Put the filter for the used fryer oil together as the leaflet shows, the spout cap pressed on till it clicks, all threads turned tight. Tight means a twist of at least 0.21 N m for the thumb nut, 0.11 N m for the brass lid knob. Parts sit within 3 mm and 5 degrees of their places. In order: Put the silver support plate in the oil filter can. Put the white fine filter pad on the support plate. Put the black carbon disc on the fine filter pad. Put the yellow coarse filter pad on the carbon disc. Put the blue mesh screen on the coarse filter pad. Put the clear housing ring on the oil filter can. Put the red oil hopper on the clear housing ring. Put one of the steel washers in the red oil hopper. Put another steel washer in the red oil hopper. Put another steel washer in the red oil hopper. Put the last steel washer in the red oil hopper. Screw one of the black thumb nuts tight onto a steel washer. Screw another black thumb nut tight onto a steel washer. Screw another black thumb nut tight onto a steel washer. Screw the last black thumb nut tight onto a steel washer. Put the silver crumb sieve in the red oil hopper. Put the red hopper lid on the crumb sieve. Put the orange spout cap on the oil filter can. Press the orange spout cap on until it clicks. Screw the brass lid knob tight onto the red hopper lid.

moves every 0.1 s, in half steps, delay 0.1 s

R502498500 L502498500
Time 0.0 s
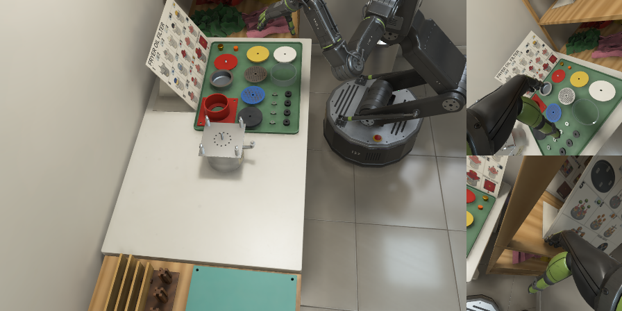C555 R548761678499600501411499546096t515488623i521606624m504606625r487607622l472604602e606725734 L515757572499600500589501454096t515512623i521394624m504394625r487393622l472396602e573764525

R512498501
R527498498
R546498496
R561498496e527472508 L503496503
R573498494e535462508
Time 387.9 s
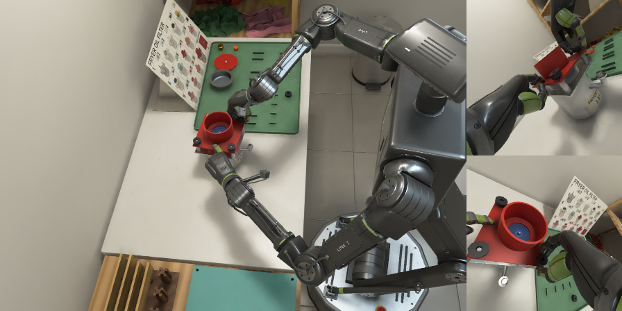C555 R478787492501600500413501550025t514526624i524567625m506567625r490540564l479539558e554722532 L458800452471581550541558430000t533422595i529390621m505460564r490462558l478463555e530780354

R500500498500540500500t501509498i499496499m500497498r500501500e475502476
R500500498500588500500t501519494i498492497m500493496r500500497l500500497
R500498498500608500500t502522492i498490496m500491495l501500497e438512430 Li500507502
R500498500502612500500t503520494i498491497m500491497r500500497
R500496502502610499500i498490497m500490497r500500497l501501497
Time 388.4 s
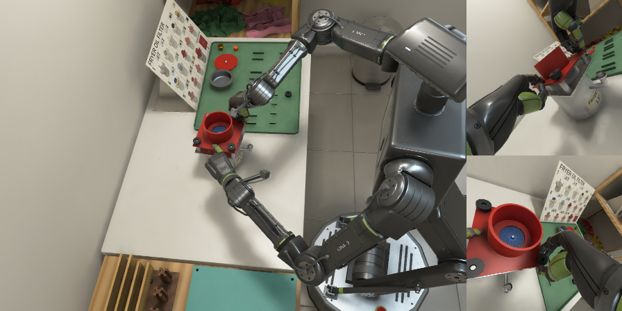C555 R478788492500600499442500581019t513530624i524564625m506564624r490540564l479539557e547723525 L458800452471581550541558430000t533422595i528390621m505460564r490462558l478463555e530779354

R501496502502606499500t504515496i499493498m500492498r500500498l500500498e453520419
R502498500502568500500t501506499i500498500m500497499r500500501l500500501
R502498500500526500500t500499500i500502500m500502500
Rt500498500i500503500m500503499 Li499508503
R502498500
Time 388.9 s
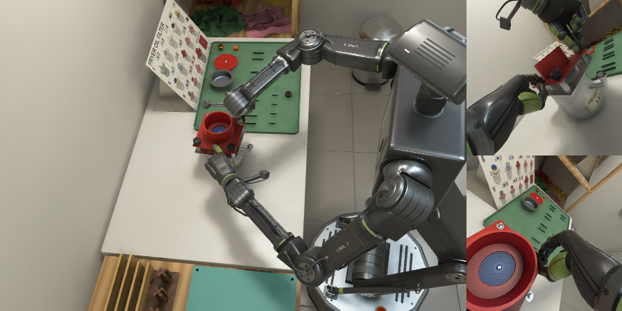C555 R478787492500600500509500600021t512528624i524564625m506565625r490540563l479539557e538727510 L458800452471581550541558430000t533422595i529390621m505460564r490462558l478463555e530780354

hold
hold
R502498500500454500500
R502498500500408502500
R504498501500390502500e546474576
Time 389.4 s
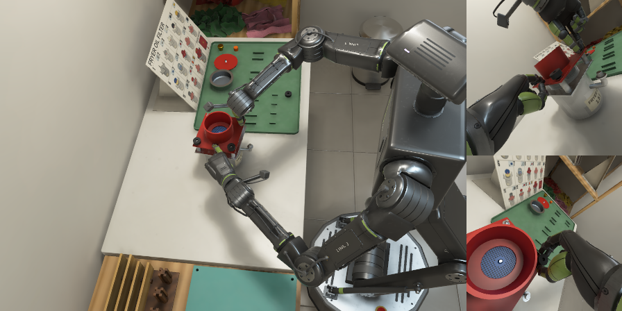C555 R477787492500600500487500599025t512527624i524566625m506568624r490540563l479539557e539727512 L458800452471581551541558430000t533422595i529390621m505460564r490462558l478463555e530780354

R504498501500390500500
R502496500498390500500
R502498500498398501500t503500500i500496500m500497501r500500503l500500502e561490565
R502496500498434501500
R502498500500482502500m500497501
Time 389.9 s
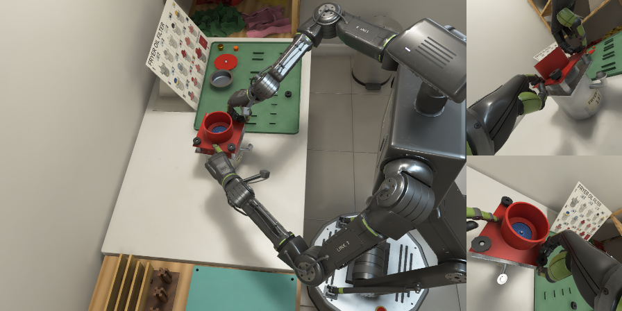C555 R478787493500600501411500545024t514527624i524565625m506566625r490540565l479539558e554721532 L458800452471581550541558430000t533422595i529390621m505460564r490462558l478463555e530779354

R500500498500540500500t501504500i499498500m500499500
R501500496500586500500t501511498i499495499m500497498r500500498l500500498e445510444
R500500498500606498500t501514497i498494498m500495498r500500497l501500497 Li500507502
R500498500502610499500t502514496i499493497m500494497
R502498500502612500500t503515496i498493498r500500497l501501498e447522420
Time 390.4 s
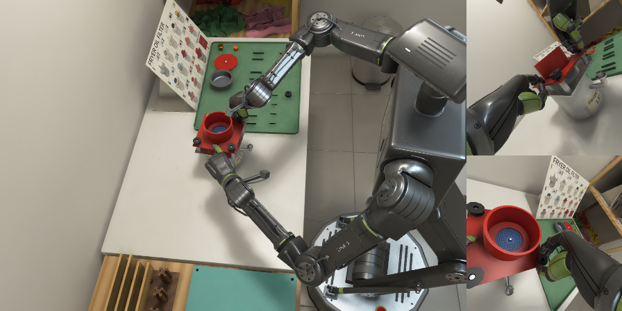C555 R478787492500600500450500586021t514529624i524564625m506564625r490540564l479539557e547723525 L458800452471581550541558430000t533422595i529390621m505460564r490462558l478463555e530780354

R502498500502604500500t502512497i499494498m500495498l500500498
R502498500502568499500t500504499i499498500m500498500r500500501l500499500
R502498500500518498500t500498500i500501500m500501500l500499501
R502498500500460500500t500496500i500503500m500503500 Li499507503
R502498500500414502500e535474563
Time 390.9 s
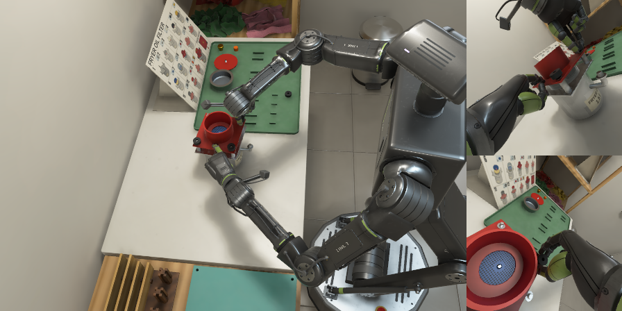C555 R477787492500600500503500600023t514528624i524565625m506566625r490540563l479539556e538728510 L458800452471581551541558430000t533422595i529390621m505460564r490462558l478463555e530780354

R504498501498392501500
R504498501498388500500i500502500m500501500l500500501
R502498500498390500500r500500501l500500502e561484574 Li499506502
R502498500498398501500t501504500i500496500m500496500r500500503l500500503
R502496500500436502500i500496500r500500502
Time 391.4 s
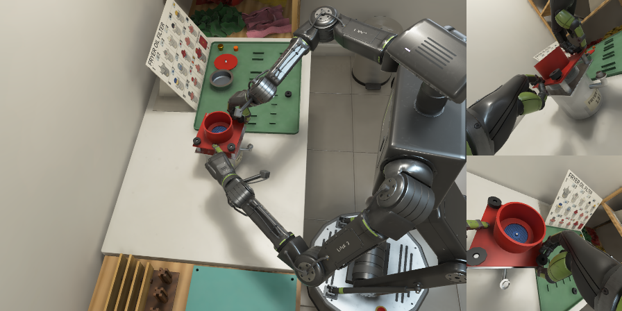C555 R478787492501600500418500557028t514525624i524568625m506568625r490540564l478539558e551722529 L458800452471581550541558430000t533422595i529390622m505460564r490462558l478463555e530780354

R502498500500482502500i500496500m500496500 Li500506502
R499500498500540500500t500499500i500499500m500501500e475504476
R499500498500588500500t501509498i499495499m500496499r500500499l501500499
R500498498500608500500t503520494i498491497m500491496r500500497l501500497e438514430
R500498500502610499500t504526491i498488496m499487495
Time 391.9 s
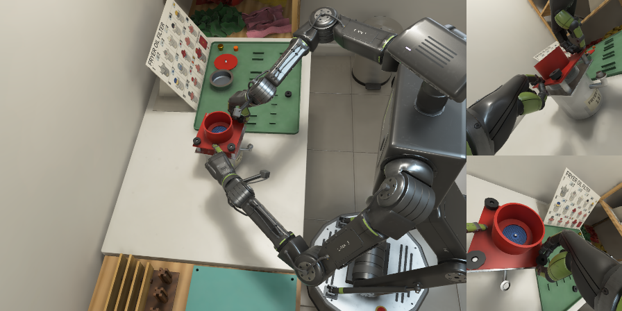C555 R478788492500600500433500575022t514528624i524564625m506565625r490540565l479539559e550723529 L458800452470581550541558430000t533422595i529390622m505460564r490462558l478463555e531779354

R502498500502612499500t504524492m499488495r500500497l501500497 Li500506502
R502498500502604500500t503518495i499492498m500491497e455520422
R502498500502568500500t501506499i499497499m501497499r500500501l500500501 Li499506501
R502496500500520500500t500498500i500501500m501502500
R502498500500460500500t501497500i500503500m500503500 Li499507502
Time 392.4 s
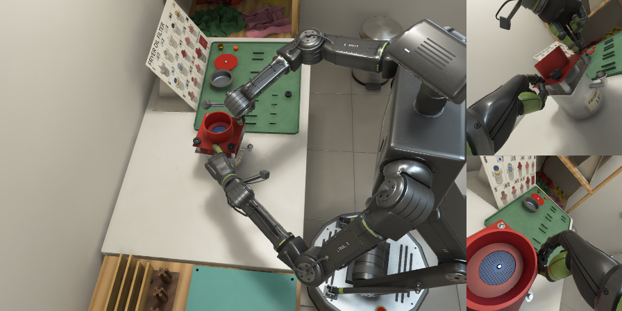C555 R477788492500600500508500600021t513529624i524564625m507565625r490540563l479539557e538727510 L458800452471581550541558430000t533422595i529390621m505460564r490462558l478463555e530780354

R502498500500414500500
R504498501500394500500t500499500e548478577 Li499508503
R504498501498392500500
R504498501498392500500e561482574
R502498500498396501500t501504500i500496500m500495500r500500502l500500502
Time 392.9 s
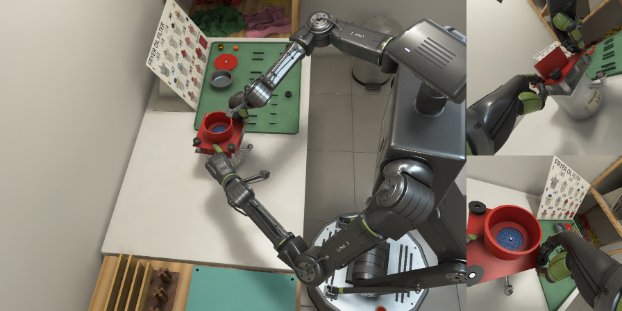C555 R478788492501600500432500573026t514526624i524566625m506568625r490540564l479539558e547723525 L458800452471581550541558430000t533422595i529390621m505460564r490462558l478463555e530780354

R502496500500434502500
R502498500500482502500t501504500i500501500m500495500
R500500498500540500500t500508498i499496499m500497498r500501500e476500478
R500500498500588500500t501518494i498491497m499493496r500500497l500500497
R500498498500608500500t502517495l501500497e438514430
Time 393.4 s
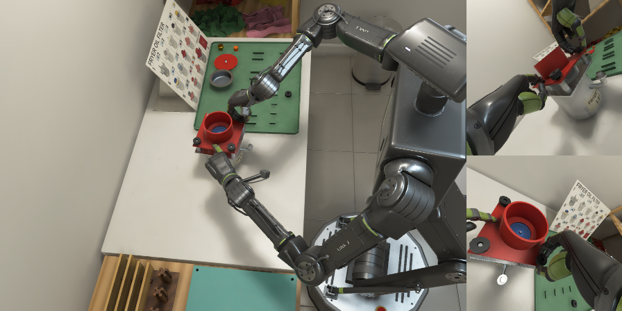C555 R478788493500600500420500559021t514528624i524565625m506564625r490540565l479539559e554722532 L458800453470581550541558430000t533422595i528390621m505460564r490462558l478463555e530780354

R500498500500612500500t503517495r500500497
R500498500502612499500t503519494i499490497m500492497r500500497l501501497
R500498500502604499500t503515496i499492498m500494498l500500498e455524420
R502498500502568499500t501505499i500498500m500498500r500500501l500500501
R502496500502528500500t501499500i500502500m500501500
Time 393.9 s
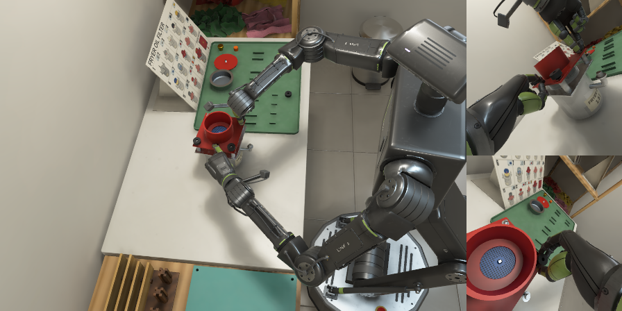C555 R478788492500600500503500600020t513530624i524564625m506564625r491540561l479539555e539727513 L458800452471581550541558430000t533422595i529390621m505460564r490462558l478463555e530780354

Rt501497500i500503500m500503500
Rt501498500 Li499507503
hold
hold
R502498500498454500500
R502500500498408500500t500499500r500500501l500500501e534476565 Li500507502
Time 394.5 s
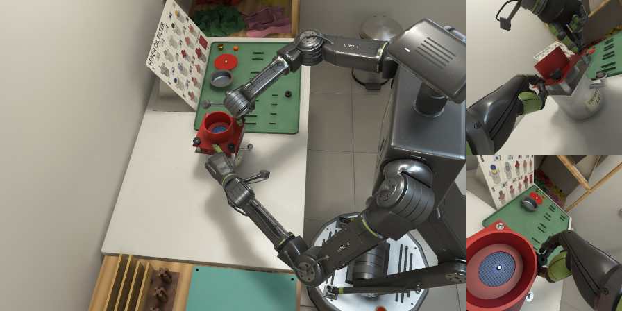C555 R478787492500600500509500600026t513526624i524568625m506567625r491540563l479539557e538728510 L458800452471581550541558430000t533422595i529390622m505460564r490462558l478463555e530780354

R503498503500394502500t501499500m500501500 Li499506502
R504498501500392502500
R502498500498392500500e561482574 Li499507502
R502498500498398500500t501504500i500496500m501496500r499500502l500500502
R502496500500434502500
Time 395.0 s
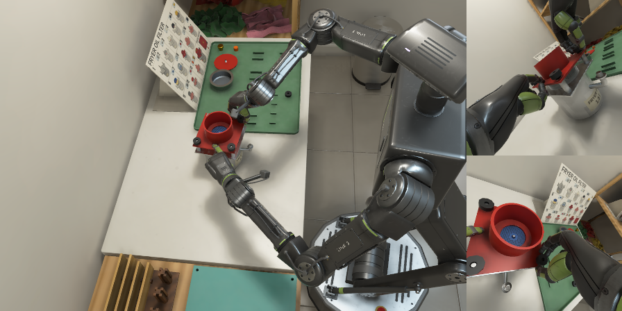C555 R478788492500600500424500565027t514526624i524568625m506568625r491540564l479539558e551722529 L458800452471581550541558430000t533422595i529390621m505460564r490462558l478463555e530780354

R502498500500482502500i500496500m500496500
R500500498498542500500t500503499i499498499m500499499e475504476
R499500498500588500500t501514496i498493498m499495498r500501498l500500498
R499498498502606500500t503524492i498489496m499490495r500500497l501500497e438514430
R500498498502610500500t504525492i498489497m500490496
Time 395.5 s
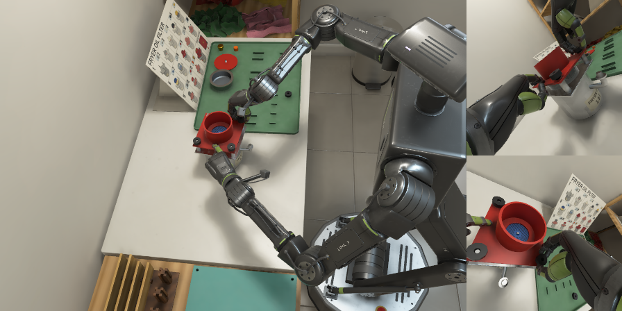C555 R478788493500600500426500567022t514528624i524565625m506565625r490540565l478539559e550723529 L458800452470581550541558430000t533422595i528390621m505460564r490462558l478463555e530779354

R500498500502612499500t505525492i499488497m500489496r500500497l501501497
R500498500500606498500t504518494i499491497m500492497e452520417
R502498500500570500500t501506498i500497499m499497499r500501500l500500501
R502498500502520500500t500499500i499501500m499501500r500500502
R502498500500462500500t500497500i499502500m500502500
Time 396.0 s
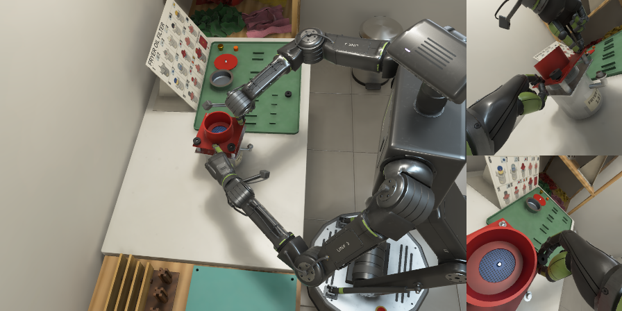C555 R478788492500600500507500600020t513529624i524564625m506564625r490540562l479540556e538727511 L458800452471581550541558430000t533422595i529390621m505460564r490462558l478463555e530780354

R502498500498414500500
R502498500498394501500t500499500e544476574
R502498500500392502500
R502496500500392502500
R504498501498398500500t502504501i501497501m500496501r500500503l500500502e561486565
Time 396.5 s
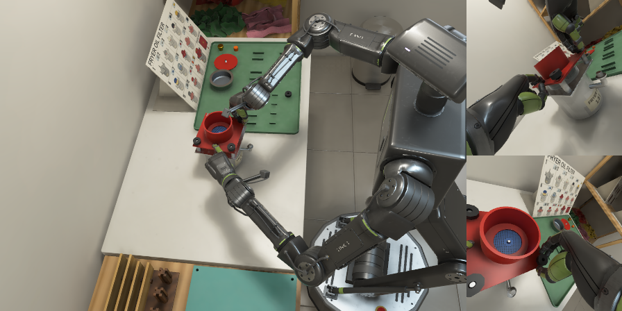C555 R477788492500600500439500579025t513526624i523566625m506566625r490540564l479539557e547723525 L458800452471581550541558430000t533422595i529390621m505460564r490462558l478463555e530779354

R502496500498436501500
R500498500500482502500t502500500i500498500m501500500r500500502 Li500508503
R500500498500540500500t501510497i499496498m500497498r500500499l501500500
R500500498500588498500t501519494i498492497m500493496r500500497l501500497e445510444
R500500498500608498500t501520494m500491496
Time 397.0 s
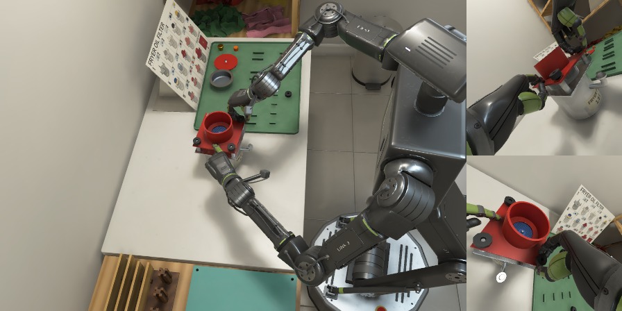C555 R478788493500600500415500552023t515527624i524565626m506565625r490540566l478539559e554722532 L458800452470581550541558430000t533422595i529390622m505460564r490462558l478463555e530780354

R500498500502612500500t502520493i499491497m500490496r500500497
R502498500502612500500i499491497r500500497l501500498e445524417
R502498500502604499500t503515496i499493498m499492497r500500498l500500498
R502498500502566499500t501505499i499498500m500497499r500500501l500501500
R504496501500518500500t500499500i499502500m500501500l500500501 Li499507502
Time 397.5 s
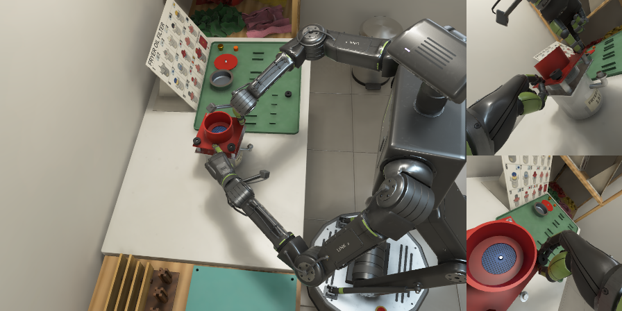C555 R477788492500600500498500600019t512530623i524563625m506565625r490540561l479540555e539727512 L458800452471581550541558430000t533422595i529390622m505460564r490462558l478463555e530780354

R504498501500460500500t500497500i500503500m500503500
R502498500500414500500m500502500e533474561
R501498502500394502500i500501500
R504496501498390501500
R504498501498390500500e562482576
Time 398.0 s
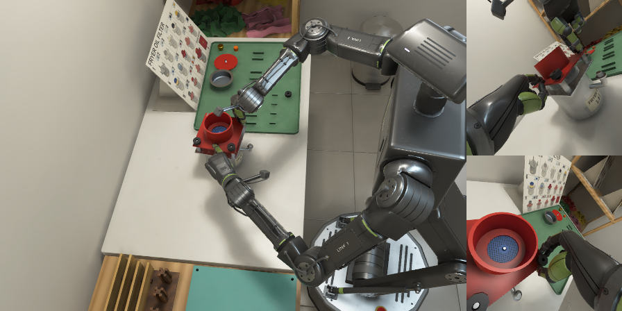C555 R477788492500600500457500590026t512526624i524567625m506568625r490540563l479540556e544724521 L458800452471581551541558430000t533422595i529390621m505460564r490462558l478463555e530780354

R502498500500398500500t503504500i500496500m500496500r500500503l500499503
R500496500500434502500
R500496500498482501500t502503501i500501500m500496500l500500503
R500498498498540500500t501504499i499498499m500499499 Li499507502
R500498498500588500500t501515496i499492498m500495498r500501498l500501498e445508444
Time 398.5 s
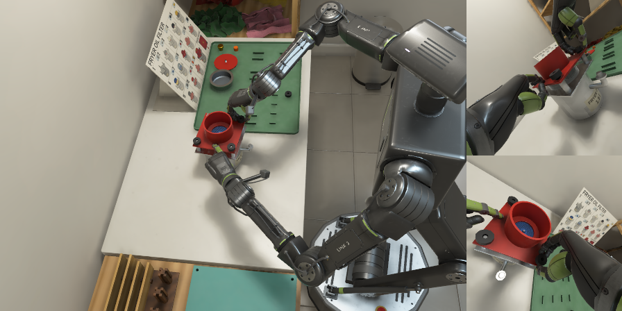C555 R478788493500600500409500542023t515528624i524566626m506565625r490540566l479539559e556722534 L458800452470581550541558430000t533422595i529390621m505460564r490462558l478463555e530780354

R499500498502608500500t502522492i499488496m500492496r500500497l501500497
R499498498502612500500t503523492i499488496m499490496l501501497
R500498500502612499500t505521493i498490497m499492497r500500497l501501497e445522417
R500498500502604499500t505516495i498493498m500494497l500500498
R502496500502568500500t502505499i500498500m500498500r500500501l500499500 Li500507503
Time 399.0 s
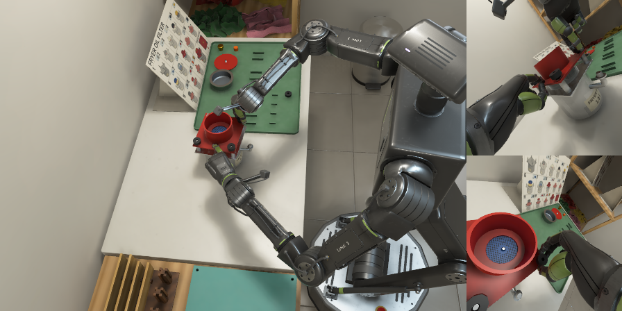C555 R478788492500600499478501598019t511530623i524564625m506564624r490540563l479540556e541726517 L458800452471581550541558430000t533422595i528390621m505460564r490462558l478463555e530780354

R502496500502530500500t500499500i501501500m501501500l500499502
Rt500497500i500502500m500502500
R502498500
Ri500501500
hold
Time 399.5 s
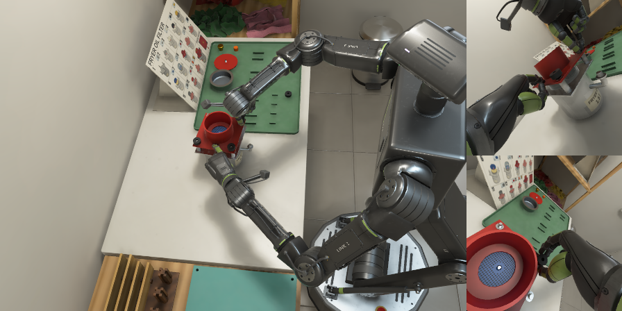C555 R478788492500600500510500600025t510527623i524566625m506566625r490540564l479539557e538728510 L458800452471581550541558430000t533422595i529390622m505460564r490462558l478463555e530780354

R502498500500492500500 Li499507502
R502498500498454500500
R502498500498414500500e535476563
R504498501500394502500
R504498501500390502500
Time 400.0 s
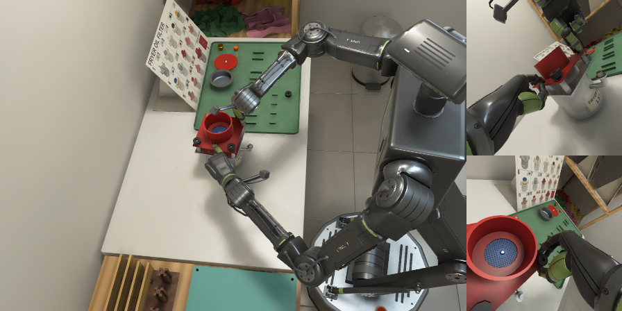C555 R477788492500600500466500594025t511527623i524566625m506567625r490540564l479539557e542726517 L458800452471581550541558430000t533422595i529390621m505460564r490462558l478463555e530780354

R502498500498392500500e561482574 Li499507502
R502498500498400500500t504504501i499496501m500496501r500500502l500500502
R502498500500436502500
R500498500500482502500t503501500m500499500
R500500498498540500500t501509497i499495498m500497498e475504476
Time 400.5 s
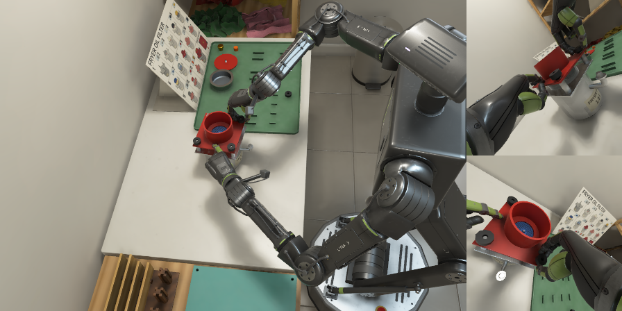C555 R478788493500600501409499541023t514527625i524565626m506565626r490540565l479539559e556722534 L458800453471581550541558430000t533422595i528390621m505460564r490462558l478463555e530780354

R500500498498588500500t501519494i499492496m500493496r500500497l501500497
R500498498500608500500t502520494i499491497e438514430 Li500507502
R500498498502612499500t503520494i499491497m499491497r500500497
R500498500502612499500t505521494i498490497r500500497l501500498
R500498500502604500500t504516496i499493498m500493498r500500498l500500498e455520422
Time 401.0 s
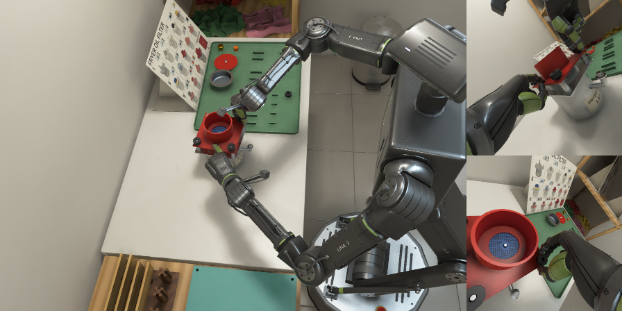C555 R478788492500600500469500595020t511529624i524563625m506564625r490540562l479539556e544725521 L458800452471581550541558430000t533422595i529390621m505460564r490462558l478463555e530779354

R502498500502568500500t502505499i500498499m501498499r500500501l500501500
R502496500502520499500t501499500i500501500m501501500l500500501 Li500507503
R502498500500462500500t501496500i500503500m500503499
R502498500500416502500t501497500
R502498500498394501500e544476574 Li499508503
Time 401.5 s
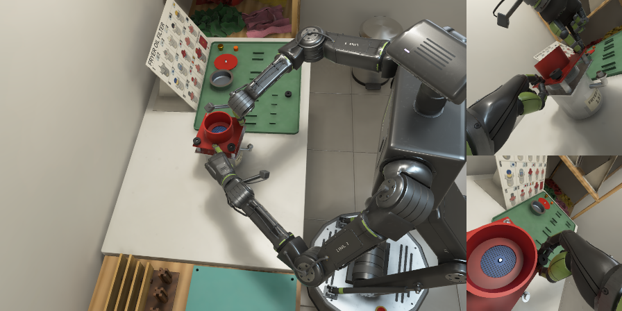C555 R477788492500600500486500599025t511527624i524566625m507567624r491540563l479539556e539727513 L458800452471581550541558430000t533422595i530390621m505460564r490462558l478463555e530780354

R504498501498390500500t501500500i500502500r500500501l500500501
R504496501500390500500t503499500i499502500m500500501r500500502l500500502
R502498500500398502500t504504501i499496500m500497501r500500503l500500503e559488563 Li499507502
R500498502498436501500i499496500
R500498500498484501500i500496500m500496500
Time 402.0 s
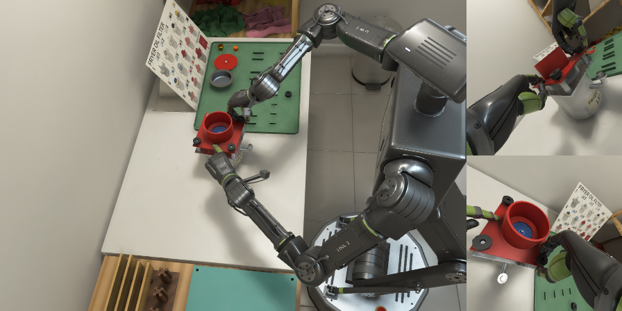C555 R478788493500600501410500544024t514527624i524566625m507567625r491540565l479539559e554722532 L458800452470581550541558430000t533422595i529391622m505460564r490462558l478463555e530780354

R500500498500542500500t501503499i500499500m500499500
R500500498500588498500t501511497i499495499m499496499r499501498l500500499e445510444
R500500498500608498500t502519494i498491497m499493497r500500497l500500497
R500498500502612500500t504521493i498490497m499491496l501500497
R502498500502610500500t505520494i499490497m500491496r500500497e447520420
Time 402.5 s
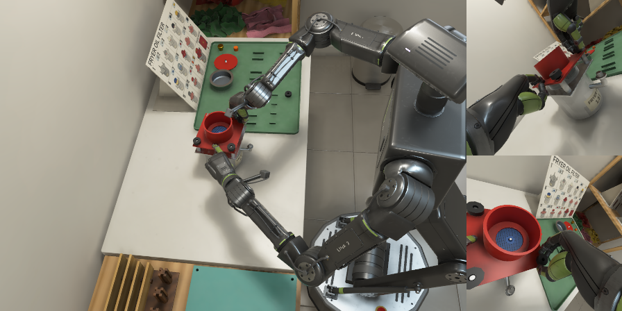C555 R478788492500600499450501587020t512529624i524564625m506565625r490540564l479539557e547724525 L458800452471581550541558430000t533422595i529390621m505460564r490462558l478463555e530780354

R502498500502604499500t505515496i499493498m500493498l501500499
R502498500502566499500t502505499i500498499m500498499r499500500l499500500
R504498501500522500500t502499500i499502500m499501500r500500502l499500501
R504498501500472500500t503496500i499504500m499502499
R504498501500436500500m500502500
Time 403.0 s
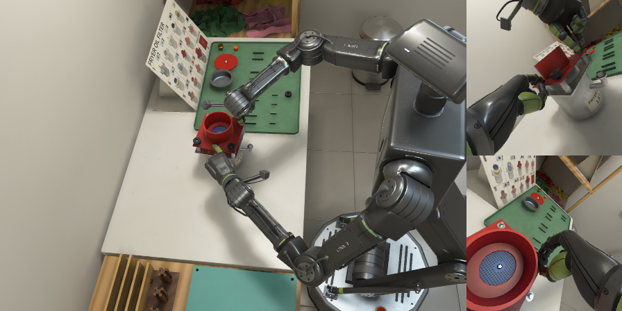C555 R478788492500600500505500600022t510528624i524565625m506566625r490540563l478539557e538728510 L458800452471581551541558430000t533422595i529390621m505460564r490462558l478463555e530780354

R502498500500420500500i500502500e532478557
R502496500500418500500l501500501
R502496500498418500500t502499500i500501500m500501500r500500501
R502498500498418501500r500500502l501500502e546486558
R502498500498418501500t502499501
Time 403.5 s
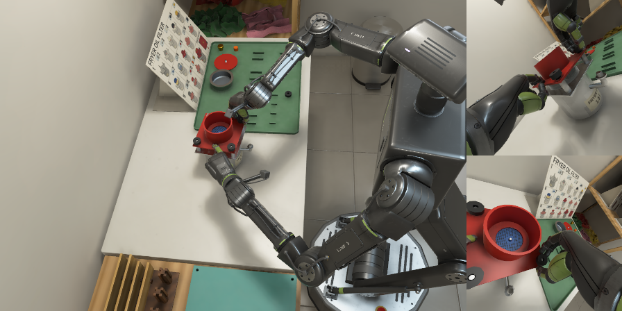C555 R478788492500600500435500576028t513525624i523568625m506568625r490540564l479539558e547724525 L458800452471581550541558430000t533422595i529390621m505460564r490462558l478463555e530780354

R502498500498424501500
R502496500500452502500
hold
R500498498
hold
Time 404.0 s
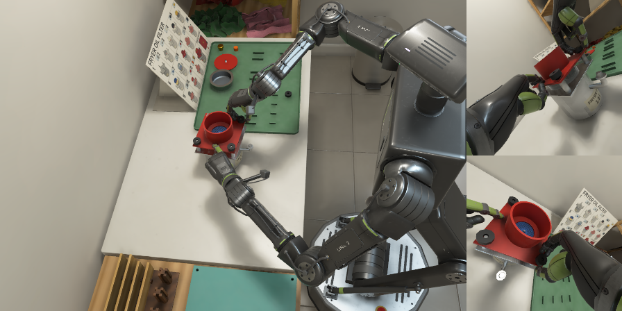C555 R478788493500600500409499541029t514525625i523568625m506569625r490540566l479539559e556722534 L458800452471581550541558430000t533422595i529390621m505460564r490462558l478463555e530780354

hold
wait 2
R500500498t501506500i500496500m500496500
R500500498500498500500
Rt500506500m500496500
Rt500500499i500496500m500501500
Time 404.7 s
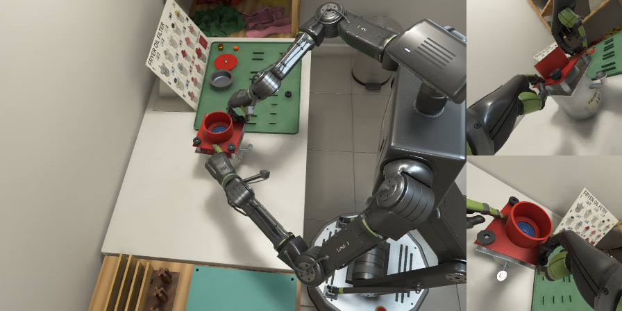C555 R478788492500600500409500540023t515528625i523565625m506566625r490540566l479539559e556723534 L458800452471581550541558430000t533422595i529390621m505460564r490462558l478463555e530780354

R500498500500504500500i500498500m500501500
R500498500500516500500t501512497i500496499m500495498r500500499
R500498498500526500500t502522494i499493498m500491497r500500497l500500497e481496483
R500498498500534500500t502517496i499496498m500494498
R500498500500538500500t503518495i499494498m500493498r500500497
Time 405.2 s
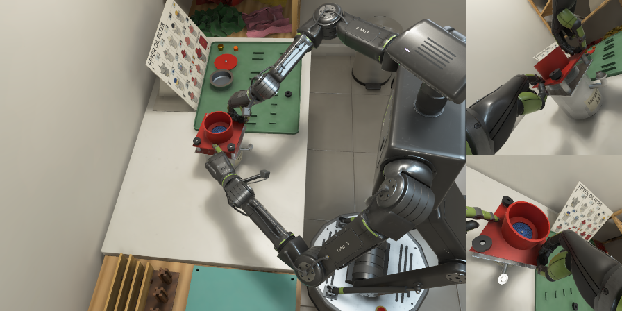C555 R478788492500600500415500552020t514529624i524563625m506565625r490540564l479539558e554722533 L458800452471581550541558430000t533422595i529390621m505460564r490462558l478463555e530780354

R500498500500540498500t505519494i499493498m500492497r500500497l501501498
R500498502502538499500t506521494m499490497r500500497l501501498
R500498502502530500500t508523493i498492498m499489496r500500497l501501498
R501496502500520500500t510524491i498492497m499488495r500500497l500500498
Rt511524492l500500498
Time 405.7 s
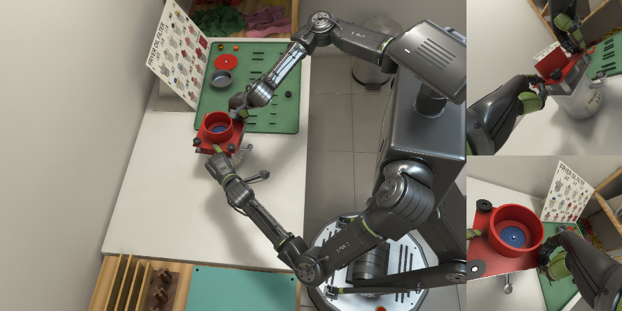C555 R477788492500600500435500576019t510530624i524562625m506565625r491540560l479540554e548724526 L458800452471581550541558430000t533422595i529390621m505460564r490462558l478463555e530780354

R501498502t511522492m500489495r500501498l500500498
Rt511521493i498493498m500490496l500501498
Rr499501499
R501498502502504500500r499501499
R501498502502512500500t511521493l500501499
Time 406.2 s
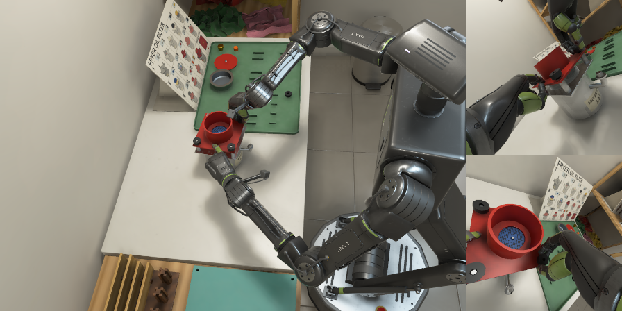C555 R477788492500600500437500578019t512530624i524563625m507565625r490541557l479541551e548724526 L458800452471581550541558430000t533422595i529390621m505460564r490462558l478463555e530780354

R500498502500522500500r500501499
R500498502500532500500
R500498500500536500500t511520494r500502499e478500470 Li499508502
R500498500500536500500
R500498502500532500500
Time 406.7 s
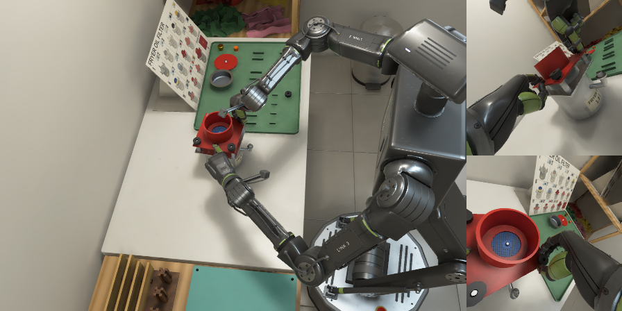C555 R477788492500600500458500591019t512530624i524563625m507565625r490543556l478542551e544725521 L458800452471581550541558430000t533422595i529391621m505460564r490462558l478463555e530780354

R501498502500526500500t513520493
R502498500502518500500i498494498
R502498500502510500500
Rm499490496
Rt514521493i498493497 Li500508503
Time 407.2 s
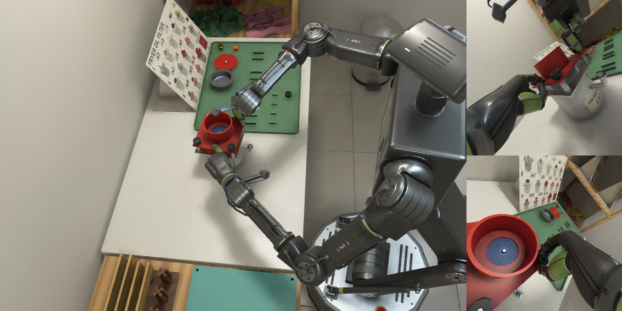C555 R477788492500600500473500596019t511530624i524562625m507565625r490543556l478542551e542726517 L458800452471581550541558430000t533422595i529390621m505460564r490462558l478463555e530779354

hold
Rt511516495i498494498m499492497
Rt504505499i499498500m500497499
R501496502500498500500t500499500i500501500m500501500
R501496502500490500500t500497500i500503500m500503500 Li499508503
R502496500500484500500t501497500i500504500m500504500 L502504499
R502486500500488500500m500503500 L505496497
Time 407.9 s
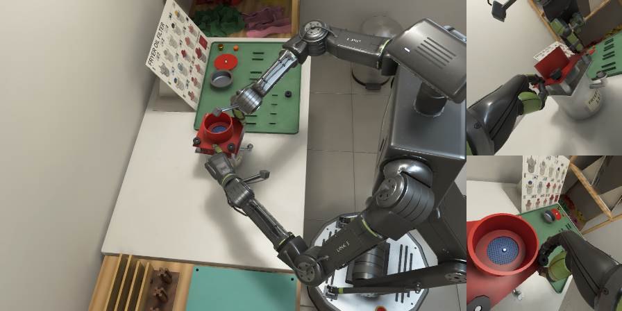C555 R477788492500600501468499595025t510527624i524565625m506568625r490543556l478542551e542726518 L458800452471581550541558430000t533422595i529390622m505460564r490462558l478463555e530779354

R502478500t501499500m501500500 L506488493
R502476499m500499500 L506484491i499506502
R503478497t501499500r500499501l500499501 L506484493i499505501
R502486499t502499500i500501500r500499502 L505488497i500500499
R502494500t503499500i500502500r500498506l501498505 Li501494498
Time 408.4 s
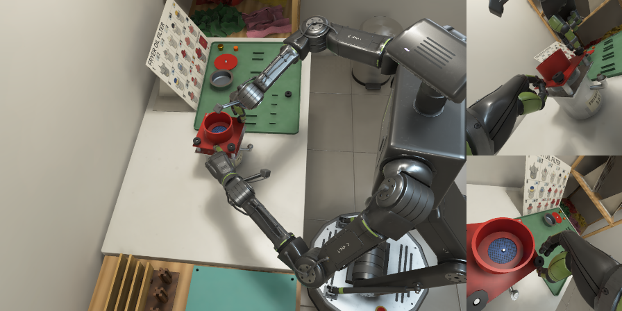C555 R477783492500600501464500593028t512525624i524567625m506569625r490543556l478542551e543723520 L459797451471582549542557429000t533422595i528398624m505460564r490462558l478463555e531779352

Rr500499504l500499504 Li501492498
Rr500497504l501499506
R502496499r500499505l500499504 L502494499i500498499
R506484499500498500500t501500500l501499504 L505482495
R513472499500494502500l500500502 L511468490
